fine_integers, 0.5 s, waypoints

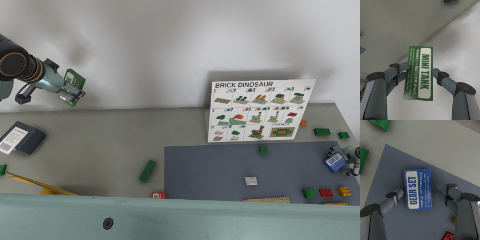R 374 -695 26, 10 -17 -98, -86 -51 0, 68, tips 0 -43 145, 12 42 147, -12 42 146. L 466 357 379, 43 10 -90, 49 81 32, 47, tips 0 33 145, 12 -29 146, -12 -34 146. Base. Head 2 60. Camera 119 1 802, 50 2 -87, 3 -100 0
37418,-69488,2603,26390,-14976,2580,6790,0,-4329,14529,1151,4182,14652,-1151,4159,14650,46633,35696,37916,8109,26062,3168,4736,0,3278,14536,1152,-2914,14602,-1151,-3422,14648,0,0,0,336,10467

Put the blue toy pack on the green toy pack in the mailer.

37762,-69469,1806,26767,-15200,1595,6233,0,-4157,14529,1152,3887,14654,-1152,3864,14652,46636,35693,37928,8109,26059,3170,3332,0,2232,14304,1151,-2206,14432,-1151,-2184,14382,-2,51,0,331,10467
